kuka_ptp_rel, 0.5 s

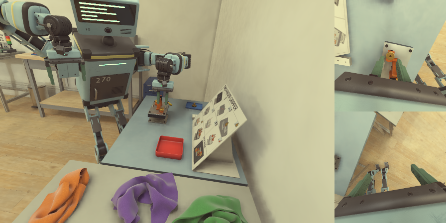R joints 11 135 35 115 133 -81 42, 407 -288 293, 0 0 -100, 0 -100 0, 110. L joints 123 34 -88 100 94 -94 21, 510 143 139, 1 0 -100, -71 -70 0, 33. Torso joints 388. Base. Camera 1234 -396 531, -70 56 -45, 60 80 7

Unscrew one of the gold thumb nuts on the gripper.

L: PTP_REL {A1 -4.01, A2 0.12, A3 -1.04, A4 0.31, A5 -3.61, A6 2.65, A7 -17.59}
L: GRIP(17.2)
